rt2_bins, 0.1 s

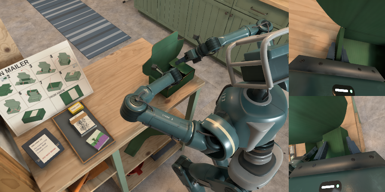R 477 -99 926, 59 35 -73, 2 -91 -42, 58. L 481 99 875, 60 -1 -80, -1 -100 0, 13. Base. Camera -89 662 1761, 48 -41 -77, -67 -75 -2

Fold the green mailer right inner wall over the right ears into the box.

0 128 129 125 114 127 128 157 128 128 128 128 128 128 225 128 128 128
